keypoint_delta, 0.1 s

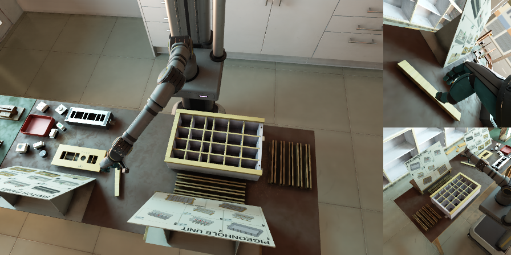R -430 1024 347, 0 100 1, -99 0 -13, 32, tips 13 17 104, 17 62 105, 3 61 105. Base. Camera 1079, -7 88 47, 100 8 0

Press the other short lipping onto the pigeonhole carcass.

R500502500505499501496499499t500500500i500500500m500500500 B500500500
